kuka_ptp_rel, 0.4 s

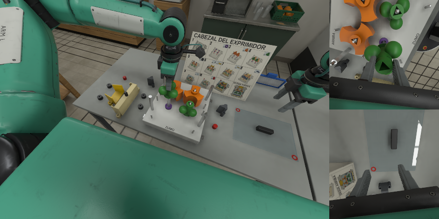R joints 112 62 -112 109 -81 85 -50, 541 -347 1000, -1 0 -100, -100 -9 1, 59. L joints 112 37 -102 121 106 -83 -4, 461 113 1040, 0 0 -100, -100 -8 0, 35. Torso joints 609. Base. Camera 121 21 1386, 51 17 -84, 32 -95 0

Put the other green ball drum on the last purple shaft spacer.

L: PTP_REL {A1 -1.90, A2 0.10, A3 -1.09, A4 0.52, A5 -2.49, A6 1.30, A7 0.44}
L: GRIP(0.0)
